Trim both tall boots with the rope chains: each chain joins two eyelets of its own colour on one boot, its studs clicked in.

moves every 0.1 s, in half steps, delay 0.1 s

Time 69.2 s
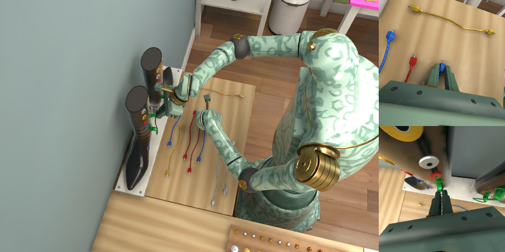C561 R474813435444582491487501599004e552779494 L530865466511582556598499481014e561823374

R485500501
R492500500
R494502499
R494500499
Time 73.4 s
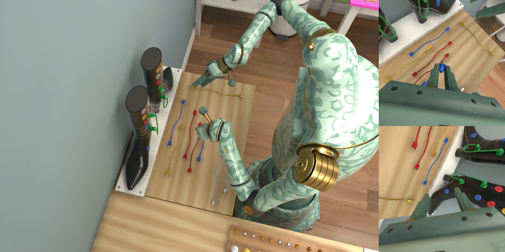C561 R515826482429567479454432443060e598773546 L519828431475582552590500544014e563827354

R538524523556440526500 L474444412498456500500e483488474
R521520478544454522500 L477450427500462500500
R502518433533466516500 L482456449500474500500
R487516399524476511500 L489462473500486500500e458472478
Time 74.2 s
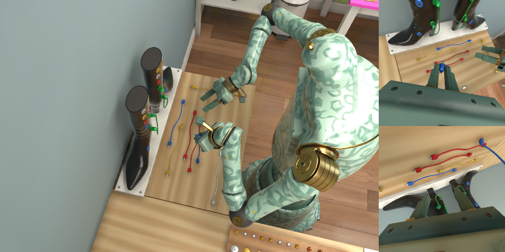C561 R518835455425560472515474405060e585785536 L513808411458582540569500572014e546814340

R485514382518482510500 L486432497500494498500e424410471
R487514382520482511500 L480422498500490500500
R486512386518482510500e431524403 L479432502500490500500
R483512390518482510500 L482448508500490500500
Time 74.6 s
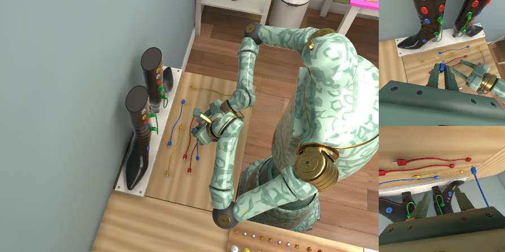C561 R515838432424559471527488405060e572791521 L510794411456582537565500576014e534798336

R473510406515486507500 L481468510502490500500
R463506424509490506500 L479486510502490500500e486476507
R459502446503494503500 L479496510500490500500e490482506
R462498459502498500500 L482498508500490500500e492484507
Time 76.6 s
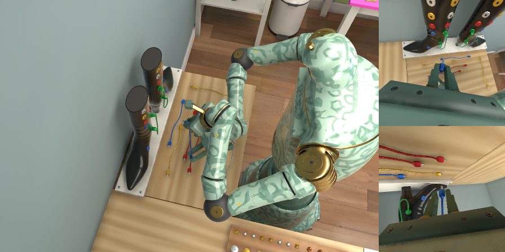C561 R506840403424558469537499407020e557794490 L503789414452582532555500584014e527786338

hold
hold
hold
hold
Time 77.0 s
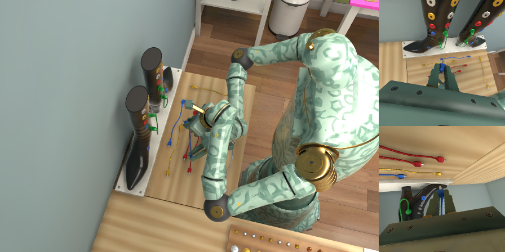C561 R506840403424558469537499407012e557794491 L503789414452582532555500583014e527786338

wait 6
R499498504491506496500 L498506500
R495496511480514489500 L493514496498498498500
R491494521463528480500 L483528494497496495500
R488492528449540470500 L475540492497494495500
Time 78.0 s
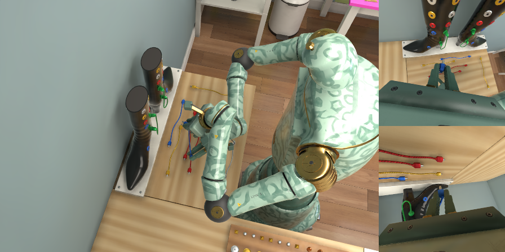C561 R505839404425558469532491406012e558795492 L502791414453582531555500584014e527787338

R484492535440548464500 L472548490497494495500e521544505
R484492537438554464500 L472552490497492495500
R484492537439558462500 L470554489497492495500
R485492540439558462500 L468552489497492495500
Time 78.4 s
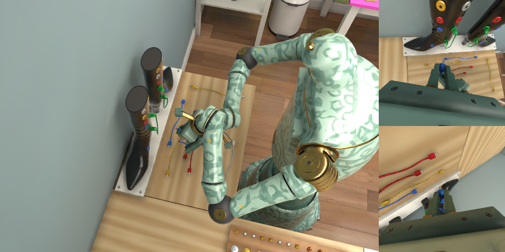C561 R501837412430564469484443419012e566803498 L495803411455586526550500587014e532797339

R486492538441560462500 L468552489497492495500
R486492538441562460500 L470552489497494495500
R484492535441564460500e518518500 L470552489497494495500
R486492536445564461500 L470552489497492495500
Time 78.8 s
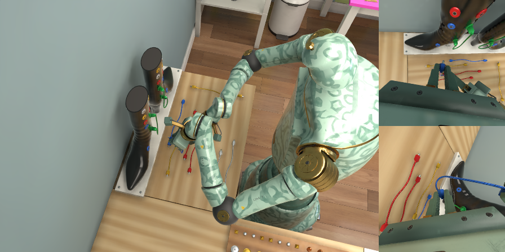C561 R498836420436570468442429462012e571808499 L488813409457588522546500589014e535801339

R486490536447564462500 L470552489497492495500
R486490534449566462500 L470552489497492495500
R486490534451570463500 L468554489497492493500
R486492534451570463500 L468552489497494493500
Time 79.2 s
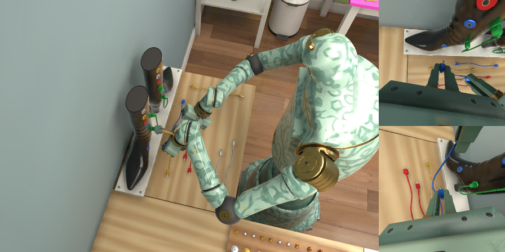C561 R495834428442575468419447525012e574811497 L481825407460590517540500592014e537805341

R486490534453570463500 L470550489497494495500
R487490530458566466500 L472546490499492496500
R491492523469552473500 L477536491499494496500
R494496517480536481500 L485524495498496498500
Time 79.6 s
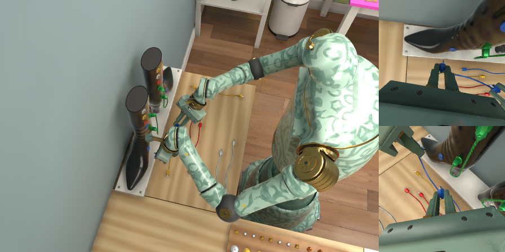C561 R492832435448580469436487576012e575814493 L474837405464592514535500594014e538806343

R496496507490520492500 L494512499
R500496502497508497500 L498504500
R502498500
hold
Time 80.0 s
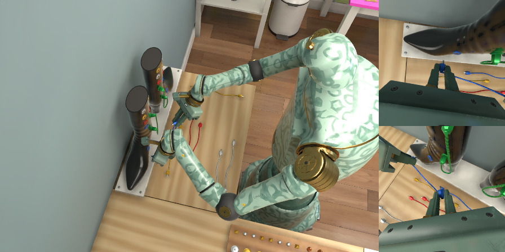C561 R491831437450581470450501587012e574814491 L472840404465593512534500594014e538806344

hold
hold
hold
hold
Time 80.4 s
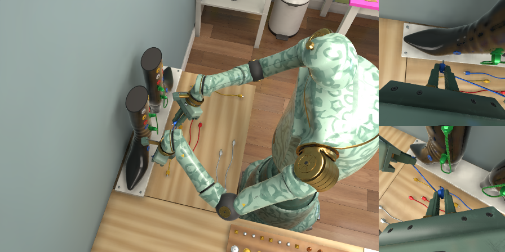C561 R491831437450581470450501587012e574814491 L472840404465593512534500594014e538806344

hold
hold
L499502514
L497508530
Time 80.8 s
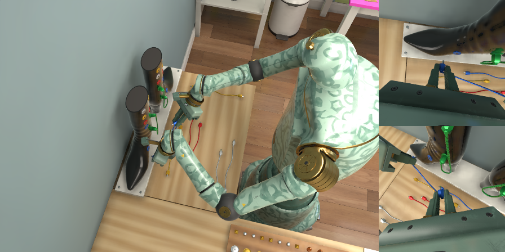C561 R491831437450581470450501587012e574814491 L472840404465593512534500594014e538806344

L493512543
L490514547
L487510532
L484506515
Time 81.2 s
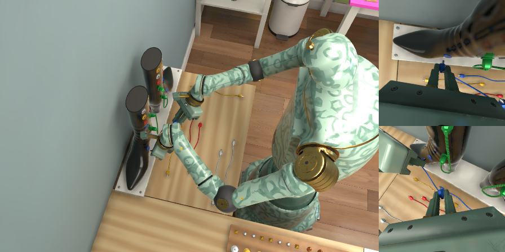C561 R491831437450581470450501587012e574814491 L470843412465593512534500594014e536805352

L487502505
L491500502
L493500503
hold
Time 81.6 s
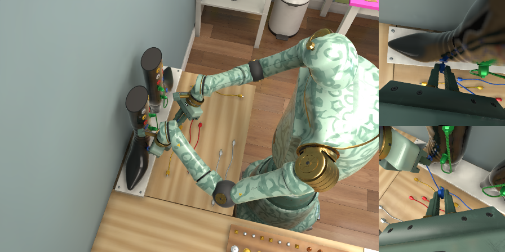C561 R491831437450581470450501587012e574814491 L468844414465593512534500594014e535804355

hold
hold
hold
hold
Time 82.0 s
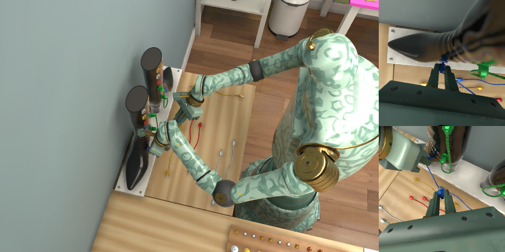C561 R491831437450581470450501587012e574814491 L468844414465593512534500594014e535804355

L496500501502500500510
L496500501502500500504
hold
hold
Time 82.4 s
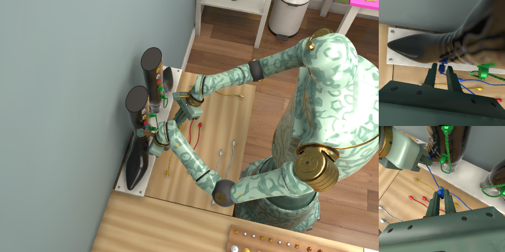C561 R491831437450581470450501587012e574814491 L467844415465593513534500594020e535804355

L507498497
L524498493
L537496488
L529496488
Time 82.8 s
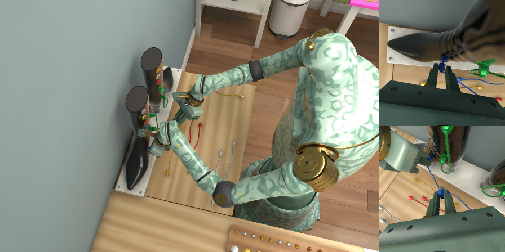C561 R491831437450581470450501587012e574814491 L469844414465593513534500594018e536805354

L513498495
hold
hold
hold
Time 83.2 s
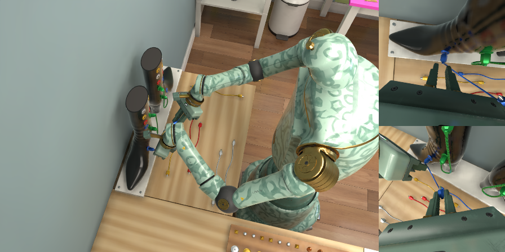C561 R491831437450581470450501587012e574814491 L473844413465593513534500594018e538807351

L502498500500500500489
hold
hold
hold
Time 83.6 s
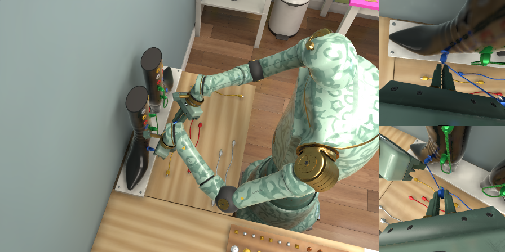C561 R491831437450581470450501587012e574814491 L473844413465593513534500594004e537807351

L500500500
L496500501
L489502504
L481504504
L476504505
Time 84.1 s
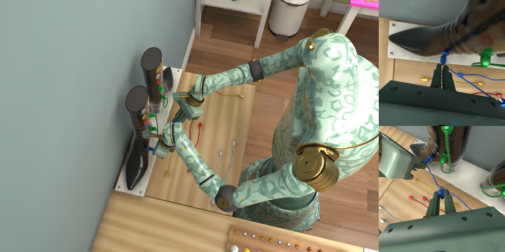C561 R491831437450581470450501587012e574814491 L472844413465593513534500594004e537806352

L478504505
hold
L489502502
L496500501
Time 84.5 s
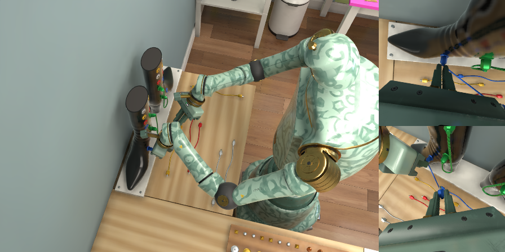C561 R491831437450581470450501586012e574814491 L471844413466593512534500594004e536805354

hold
L496500501
hold
hold
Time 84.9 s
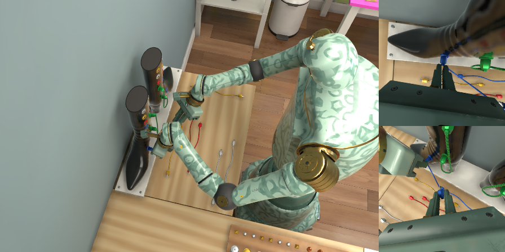C561 R491831437450581470450501587012e574814491 L471844413466593513534500594004e536806353

hold
L496500501500500502530
hold
hold
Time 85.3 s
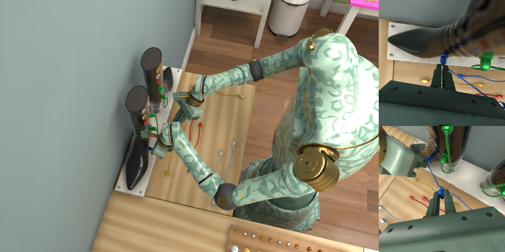C561 R491831437450581470450501587012e574814491 L471844413466593512534500594016e536806353

hold
hold
hold
L504496499
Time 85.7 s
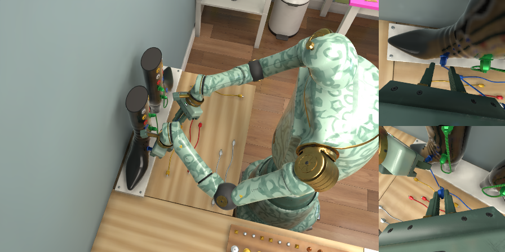C561 R491831437450581470450501587012e574814491 L470844414465593512534500594034e536806353

L513492495
R498496498496506499500 L532486486502504502500
R495490493494516501500 L553480475502510502500
R490480481487534501500 L568484460503522505500
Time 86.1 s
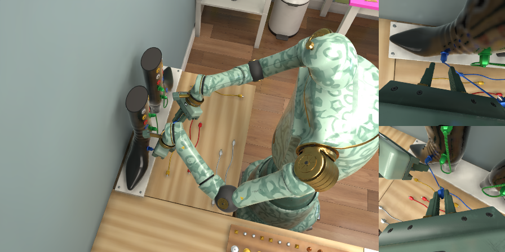C561 R490831437450581470451502587012e574814491 L474843412464592513535500594034e538807350

R480466471479558502500 L582494444504538509500
R473456465471576502500 L589504431508552512500
R470452461466584505500 L592510428512558513500
R470452461465584509500 L592512428512560511500e589480366
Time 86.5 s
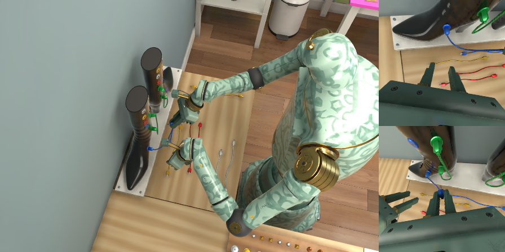C561 R486825432440577480489516598012e573815480 L490841401463589526558500582034e548811328

R473454465469576512500e487482419 L584512434512558509500
R477464474475560511500e479472455 L565508447510548508500
R483474482484540507500e477474483 L542504466507532506500
R492486492491522504500e484484497 L524502483503518503500
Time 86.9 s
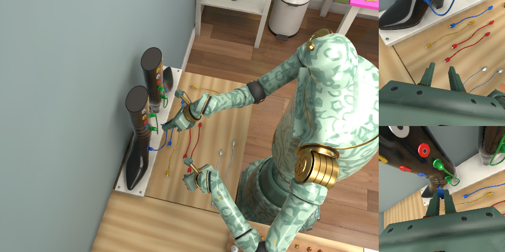C561 R480816424430571499539539583012e570811463 L508843387472583547586500552034e566804303

L510502494502506500500
hold
hold
hold
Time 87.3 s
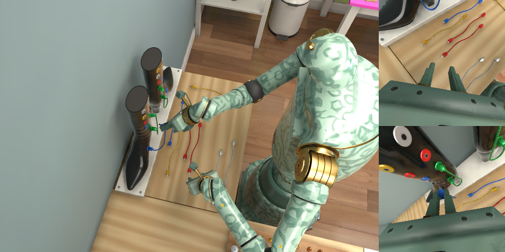C561 R479814423429570503546543577012e568809462 L511844385475582551589500545034e569801299

hold
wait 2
R488498491
R473496484e473472500
R460492477e462456504
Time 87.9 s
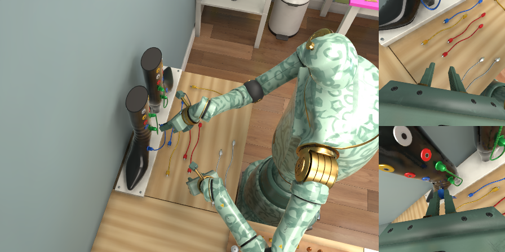C561 R478814423429570503546543577012e567808462 L511844385475582551589500545034e569801299

R454492478500500502500e460448504
R463492490e470458506
R474494505e479472512
R481498512e487484513
